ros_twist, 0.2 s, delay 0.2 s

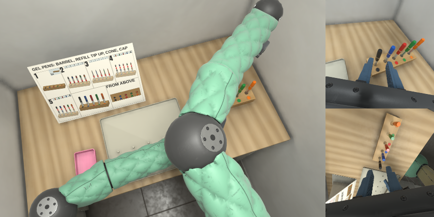R 867 -518 304, -8 18 -98, -91 -42 0, 30. L 784 -382 180, 64 -49 -59, -61 -79 0, 30. Base. Camera 521 -60 1068, 34 -15 -93, -40 -92 0

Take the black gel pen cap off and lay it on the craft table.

right_twist: {linear: {x: 0.007, y: 0.069, z: -0.208}, angular: {x: 0.05, y: 0.03, z: 0.17}}
right_gripper: {position: 0.030}
left_twist: {linear: {x: 0.000, y: -0.002, z: -0.001}, angular: {x: 0.00, y: 0.00, z: 0.00}}
left_gripper: {position: 0.030}
cmd_vel: {linear: {x: 0.000, y: 0.000}, angular: {z: 0.00}}
